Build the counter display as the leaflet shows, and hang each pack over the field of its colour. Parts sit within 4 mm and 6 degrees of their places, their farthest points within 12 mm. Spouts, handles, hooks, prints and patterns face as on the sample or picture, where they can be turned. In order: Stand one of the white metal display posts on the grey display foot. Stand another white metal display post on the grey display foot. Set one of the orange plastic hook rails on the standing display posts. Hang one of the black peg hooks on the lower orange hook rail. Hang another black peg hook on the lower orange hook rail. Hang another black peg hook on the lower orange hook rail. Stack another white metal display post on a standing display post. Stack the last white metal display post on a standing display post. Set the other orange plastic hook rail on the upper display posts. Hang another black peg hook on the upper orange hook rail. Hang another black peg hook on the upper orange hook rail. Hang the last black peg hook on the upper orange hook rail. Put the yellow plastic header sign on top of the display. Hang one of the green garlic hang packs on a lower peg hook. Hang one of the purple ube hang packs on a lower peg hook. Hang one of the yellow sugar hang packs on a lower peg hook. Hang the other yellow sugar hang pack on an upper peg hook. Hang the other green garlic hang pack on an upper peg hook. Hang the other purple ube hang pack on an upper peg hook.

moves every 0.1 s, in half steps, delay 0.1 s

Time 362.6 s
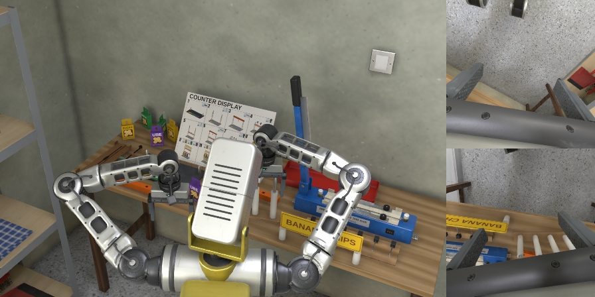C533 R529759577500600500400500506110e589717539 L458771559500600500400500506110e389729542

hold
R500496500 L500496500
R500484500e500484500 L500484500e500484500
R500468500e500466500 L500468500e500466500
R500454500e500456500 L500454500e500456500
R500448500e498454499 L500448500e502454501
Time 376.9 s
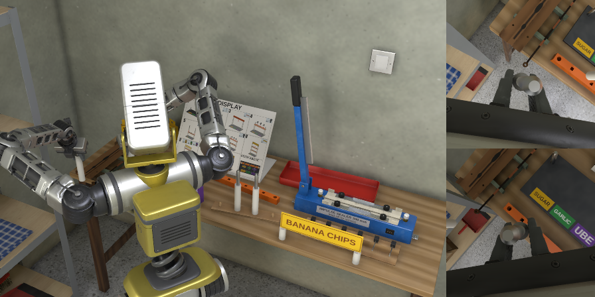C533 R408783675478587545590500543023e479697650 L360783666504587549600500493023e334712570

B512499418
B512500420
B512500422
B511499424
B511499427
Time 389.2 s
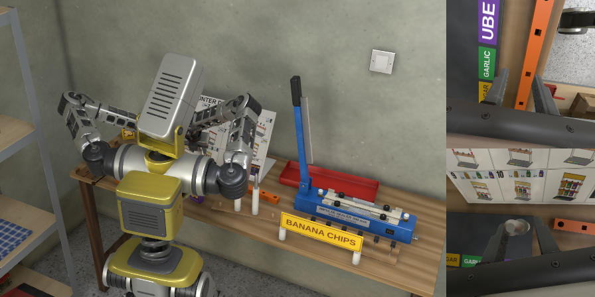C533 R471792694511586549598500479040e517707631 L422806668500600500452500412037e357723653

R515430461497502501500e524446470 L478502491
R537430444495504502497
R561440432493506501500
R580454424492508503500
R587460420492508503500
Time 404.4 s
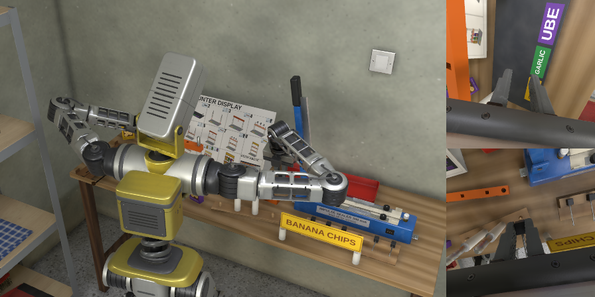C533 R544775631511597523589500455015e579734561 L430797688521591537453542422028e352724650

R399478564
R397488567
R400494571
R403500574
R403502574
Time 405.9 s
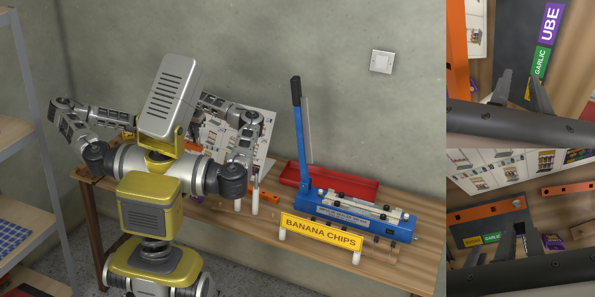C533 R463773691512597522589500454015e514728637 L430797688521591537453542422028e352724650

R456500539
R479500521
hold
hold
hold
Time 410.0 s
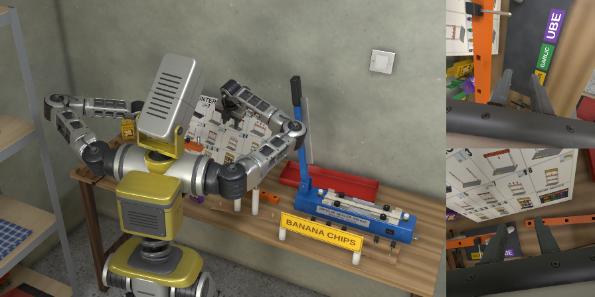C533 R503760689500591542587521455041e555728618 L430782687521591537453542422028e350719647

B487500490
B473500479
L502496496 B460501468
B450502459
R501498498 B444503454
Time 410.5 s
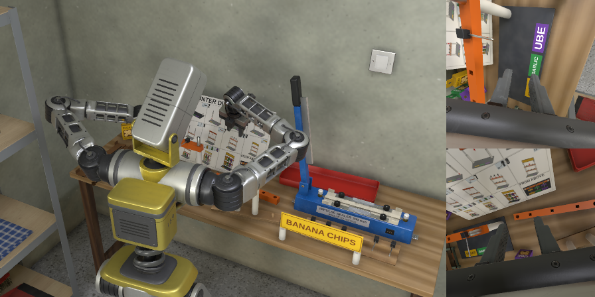C533 R509760671504591542583520449041e555728601 L435782676524591535447542426028e352719643

B441503451
B441503452
L500500500 B445502455
B452502460
B462501468
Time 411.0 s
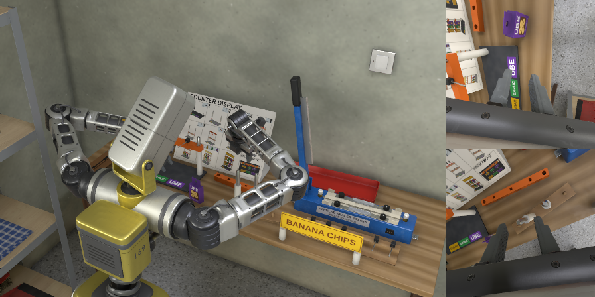C533 R516760625512591541572521434041e547728543 L445782644530591530434542438028e357719627

B474501479
B488500490
R500504504 L498502504 B502500494
R500504504 B516500490
B527500481
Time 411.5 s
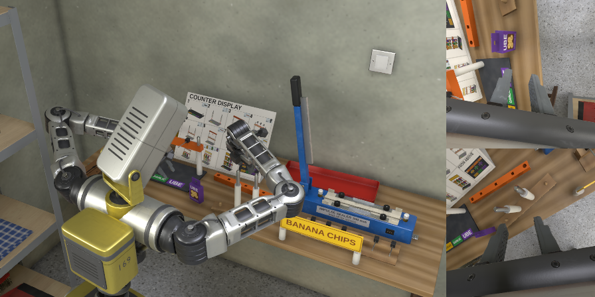C533 R518760616514591540569521430041e544728532 L447782638532591528431542441028e358719624

L504502502 B538499471
R503500499 B547498463
B554498458
B559497454
B562497452
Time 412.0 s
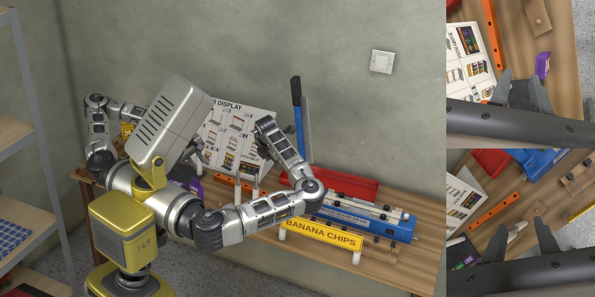C533 R545760623519591538559520422041e558728536 L478782654535591524424542451028e385719650

R503502499 L503500499 B562497451
B560497453
B555498457
B548498463
B539499469
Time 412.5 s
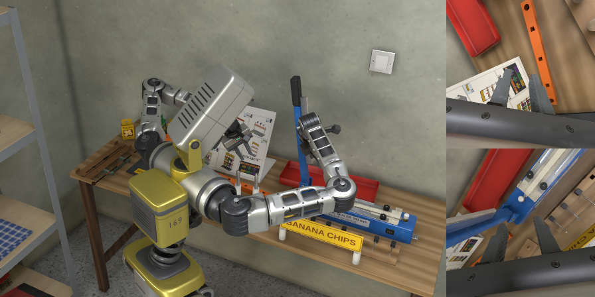C533 R586760626525591533543520412041e584728538 L526782669539591516416542466028e438719685

R498498499 B528499477
R497498501 B517500487
L496498500
hold
hold
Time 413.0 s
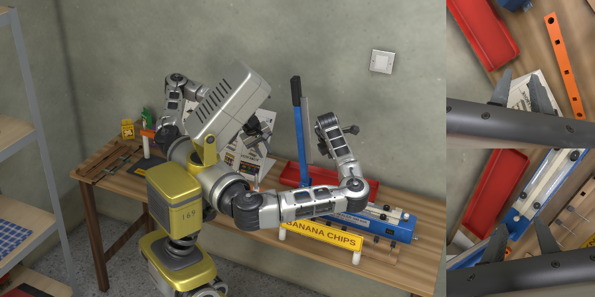C533 R595760625527591532539520410041e590728538 L537782672539591515414542470028e450719691

R500500500 L500500500
hold
hold
hold
R514512485499494497500 L505500485496486500500
R533528465498486495500 L510500467493468501500
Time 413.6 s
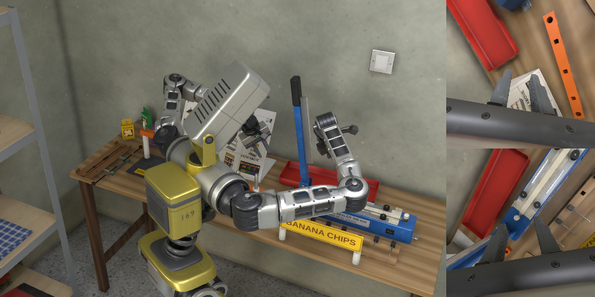C533 R595760625527591532539520410041e589728538 L537782672540591515414542470028e450719691

R553544444496480494500 L514500445489450499500
R565554432497474492500 L517498430485436499500
R571562424496470491500 L520498423482426500500e600474474
R573564420496468491500 L523500418482422500500e604476467
R575564421496468489500 L522500415482422500500e601484459
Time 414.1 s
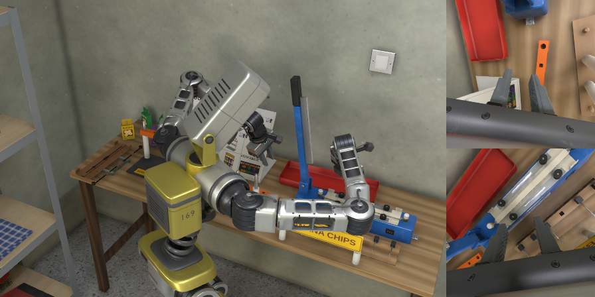C533 R609772610526590535558514420041e590735520 L541782656530593521441536428028e470715688

R575564421497468487500 L520500414480420499500e592490454
R573564420499468488500 L524502416481420497500e585496451
R573564420499468488500 L526502417481422497500e578498447
R571562424499470488500 L531502419486422493500
R566556430499472488500 L534504423488422488500
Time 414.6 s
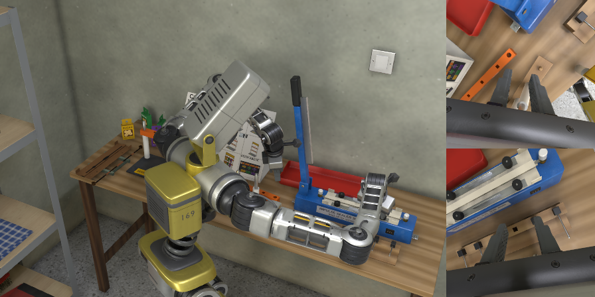C533 R630791588524588541580506441041e585742500 L548782632514597521508520402028e495712675

R553544444500478491500 L537508425490422484500
R535530461499484493500 L539508426493422483500
R516516481 L539508430495424484500
L537508436495430484500
R500498500 L529506452495446488500
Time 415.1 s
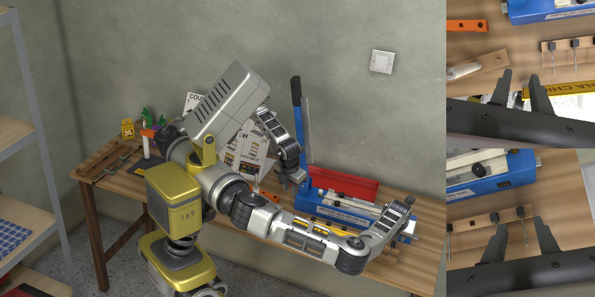C533 R642801574522587545590500456041e583746496 L559785610511597523579506439028e514714653

L521502468496464491500
L511500483498482495500
hold
hold
hold
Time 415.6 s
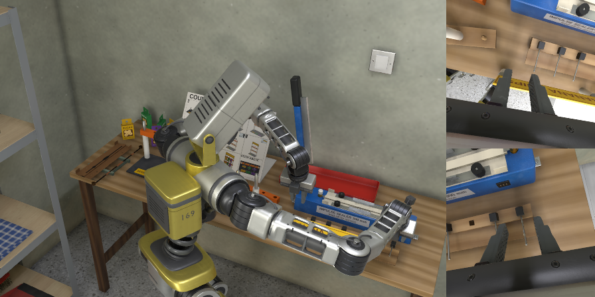C533 R642801574522587544590500456041e583745496 L563785603511597524591500459028e517715648

R502516510500498500500 L500500500500500500500
R506532519500496500500
R510546525
R510550525
R509542522
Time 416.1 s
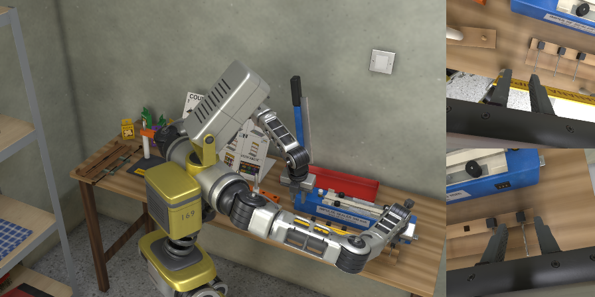C533 R644810579521587545590500457041e584749502 L563785603511597524591500459028e517715648

R507532517502500501500
R506524514
R505522512
hold
R502504501
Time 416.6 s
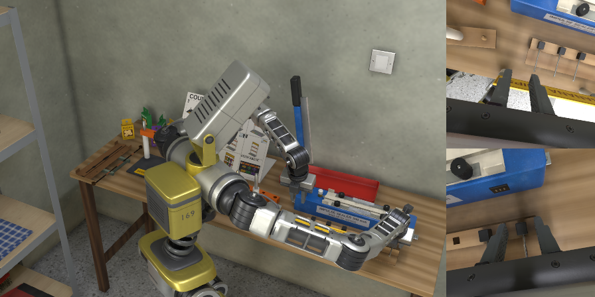C533 R645817583521587546591501458041e585753507 L563785603511597524591500459028e517715648

hold
R500500500500500500460
hold
hold
hold
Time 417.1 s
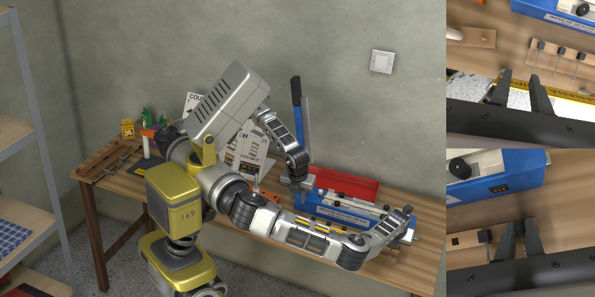C533 R646817583521586546590500457015e585753507 L563785603511597524591500459028e517715648

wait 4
R500484500 L516516508
R500470500 L535534515
R500460500 L553552520500502500500
R500458500 L560560523500504500500
R500460500 L552552521
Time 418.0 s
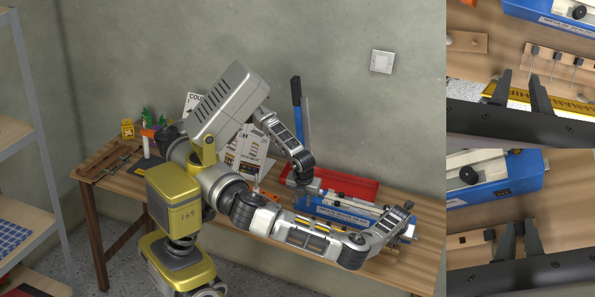C533 R646810583521586546590500457015e586750505 L571794607510597524591500458028e520723645

R499468502 L538536517
R500480500 L521518508
hold
L500500500
L500500500
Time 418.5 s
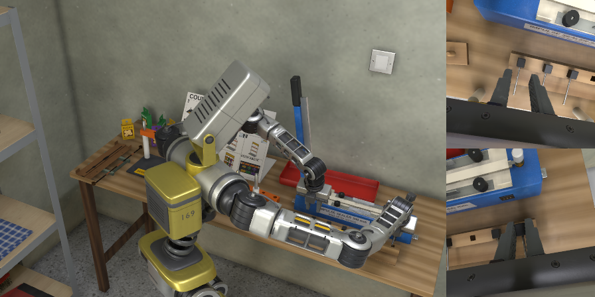C533 R646804583521586546590500457015e586748505 L578800610511597523590500457028e521727644

L502502501
L503516504500502500500
L503532508
L505546512
L507550513499502497500
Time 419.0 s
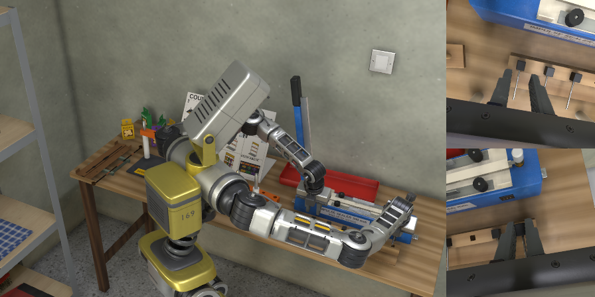C533 R646804583521586546590500457015e586748505 L579807612511597523590500456028e522731644

L504542509
L504532509500500500500
L504528506
L502524505
L501514503
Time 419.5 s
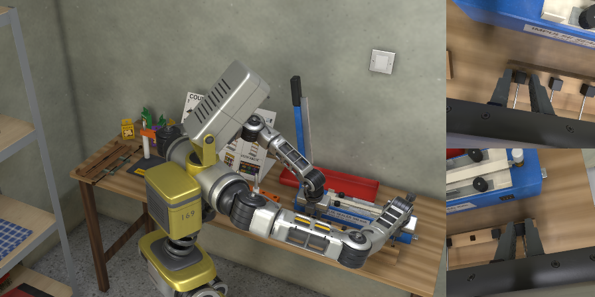C533 R646804583521586546590500457015e586748505 L580816614511597523590500456028e522736643

hold
hold
L500498500500500500473
hold
hold
L500500500
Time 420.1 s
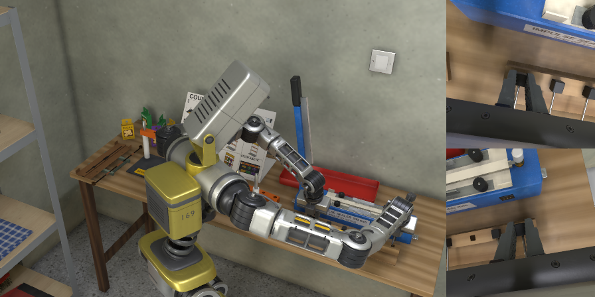C533 R646804583521586546590500457015e586748505 L580817614512597523590500456015e522737643

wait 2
R485486513500504500500e503488499 L500478500
R466470528500510500500e501480494 L498454499
R446452545498516499500e503476499 L491434500499500497500
R434442556498518499500 L480424504499500493500
R429436563500520500500 L458418508496502485500
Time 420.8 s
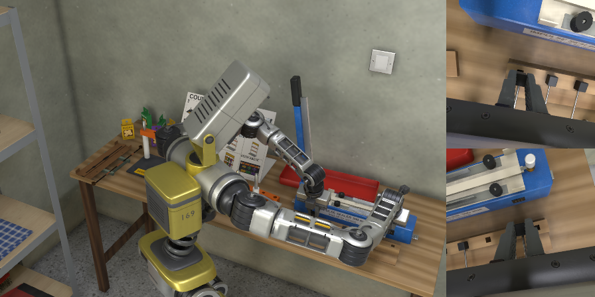C533 R637796590525587543586500450015e586743505 L579805614514596523590498456015e520727648

R427436562501522503500 L435418510495504479500
R426434564499524502500 L421420510492504476500
R423432565500524500500 L418426508493504474500e429434567
R422430566500524500500 L429442507495504479500
R422430566500524500500 L448460505496504485500
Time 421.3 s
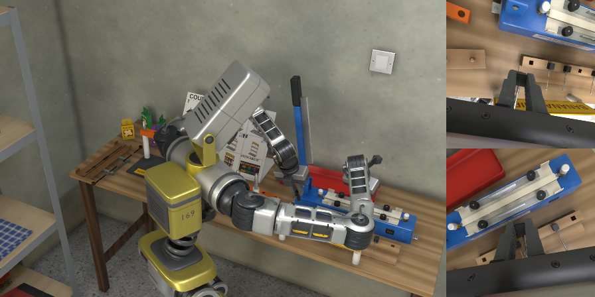C533 R616778608534587537574500432015e590737519 L560784616535592517585476453015e503710666

R424432563500522500500e504460587 L471480504497502492500
R428436560501522503500e497454588 L490494502
R443450548501518503500
R459466533500512500500
R478480518500506500500
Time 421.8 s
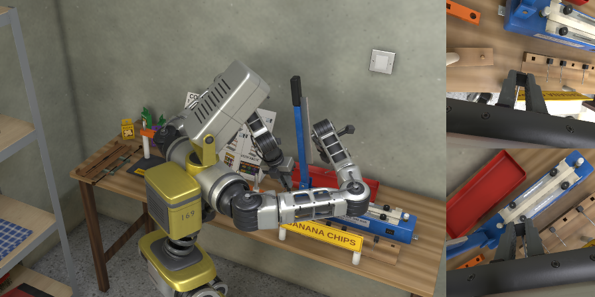C533 R598762623540587530560500420015e590728537 L555780617540590515583471452015e499708669

R492492507
hold
hold
hold
B494500506
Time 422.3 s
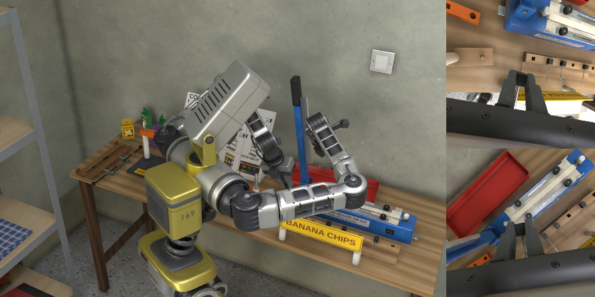C533 R595759625541587529558500418015e589726540 L555780617540590515583471452015e499708669

B482500519
B469499535
R496496500 B457498549
R497498501 L497498501 B448497558
B442497564
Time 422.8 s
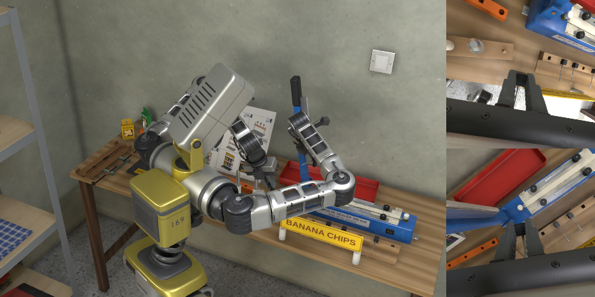C533 R575760630537587533567500426015e581726544 L536780617538591519588471463015e479708663

B440496567
B442496566
R500500500 B448497560
B456498550
R502502501 B467499538
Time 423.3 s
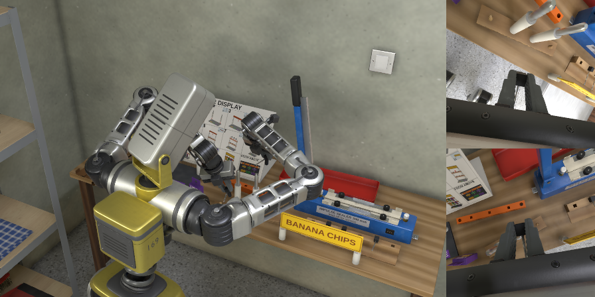C533 R533759632528587542583500445015e560726550 L498780609532590528594471485015e432708640

B479499524
R504502500 B493499510
R506502501 L504502500 B504500509
B512501519
R498502504 B517501534
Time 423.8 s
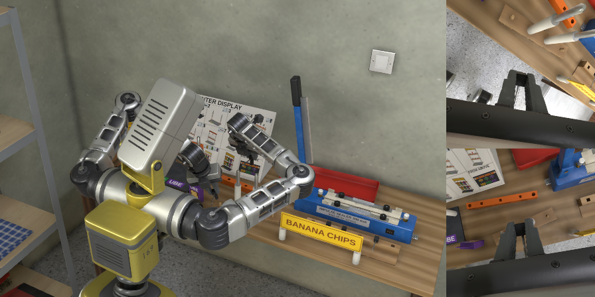C533 R523759633524587544587500451015e553726552 L490780608530590531595471493015e418708631

L496500503 B522501546
B526501557
R499500502 B530502565
B533502570
R497500501 B534502572
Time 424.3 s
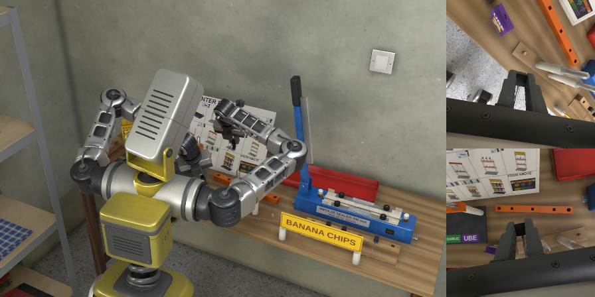C533 R501759665513587548596500473015e550726595 L475780633522590537595471515015e399708638

B534502572
B533502569
B530502563
B526502555
B521501546
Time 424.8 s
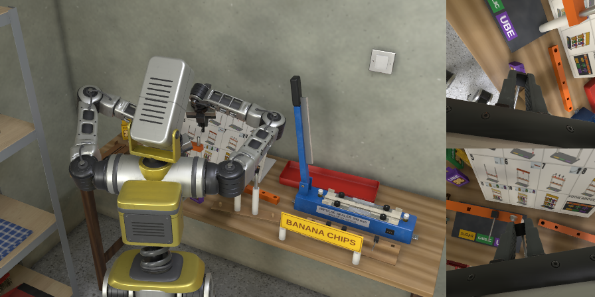C533 R473760691502587550600500496015e538726631 L456780654513591540588471537015e382708641

B516501534
R503500499 B510500520
B504500507
R504498497 L503500499
hold
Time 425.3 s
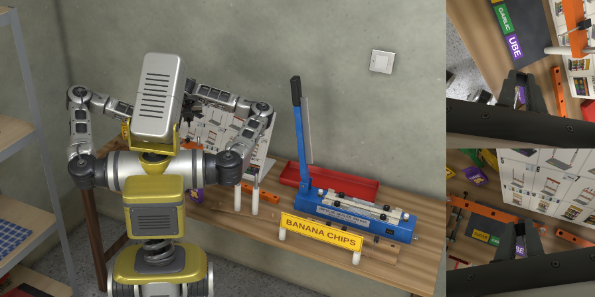C533 R462760699497587550600500505015e530726648 L447780660509590542585471545015e373708641

L500500500
L500500500
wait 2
R498482499496498503500 L490498520498510504500
R498462499493496505500 L479496543499522506500
R496444498491494509500 L466492568497534510500
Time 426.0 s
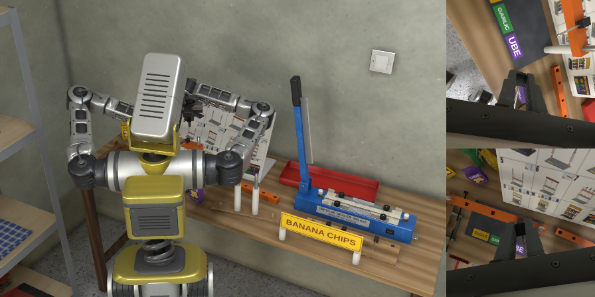C533 R462757699495588548600502506015e530725648 L446780663510591541588473540015e370709641

R497434496488494510500 L456490588497544514500
R497440496489496508500 L450490600496550516500
R498458499492496507500 L448490604496554516500
R498478499 L446488605496556516500
L447488603498554517500
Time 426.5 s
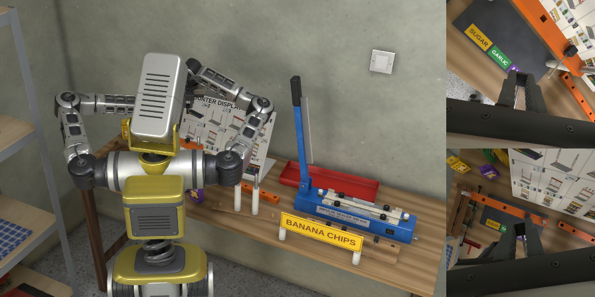C533 R461743698487591540599510510015e529720647 L434777686513594533599485504015e362714639

R500500500 L448488599498552517500
L454490593498550517500
L464492572498538513500
L476494548500526509500
L488496525502514505500
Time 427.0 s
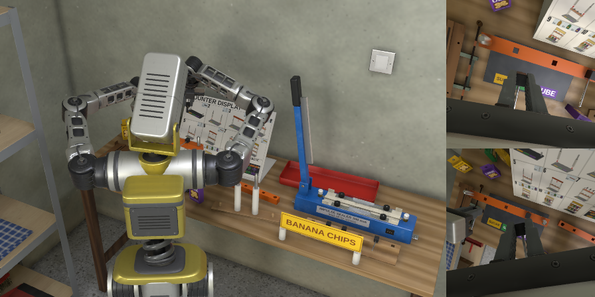C533 R461742698487591540599510510015e529720647 L421774713512597523591498458015e369721644

L496498507
hold
hold
L510508516
L518518531
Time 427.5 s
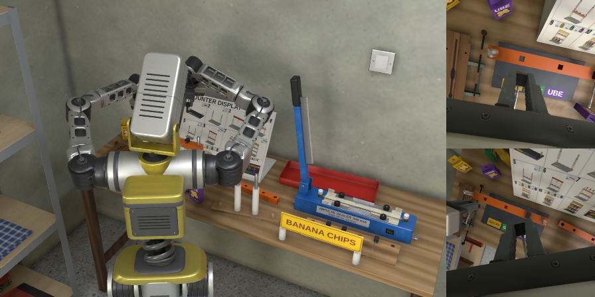C533 R461742698487591540599510510015e529720647 L420774716512597523589500454015e372722645

L517522529
L510522516
L504522506
L501522503
L500524500
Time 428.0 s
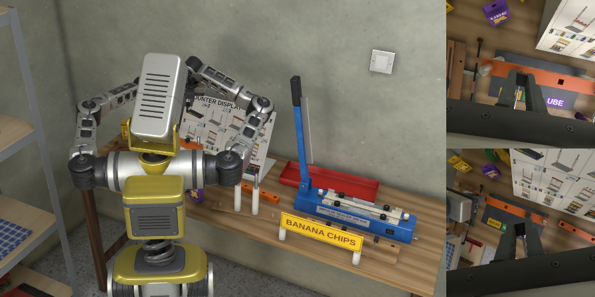C533 R461742698487591540599510510015e529720647 L423780720512597523589500454015e377725647

L500524500
L498524499
L498524499
L500514500
L501504498
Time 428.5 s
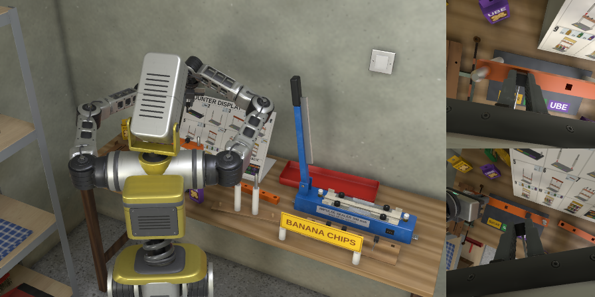C533 R461742698487591540599510510015e529720647 L423786720512596523589500454015e377728647

hold
hold
L501504498498500499517
hold
hold
L500500500
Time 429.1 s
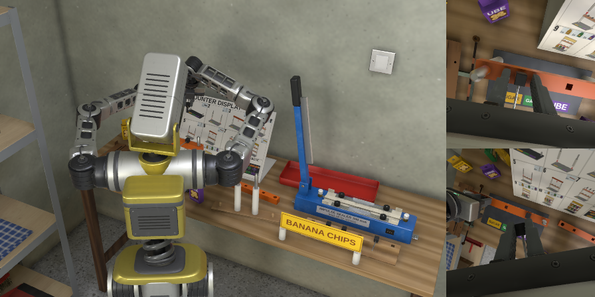C533 R461742698487591540599510510015e529720647 L423787720512597523589500454032e377729647

L499488497
L496466494
L482454482502500501503
L461458467506500501500e432460475
R493508501501504498500 L437476451511500501508
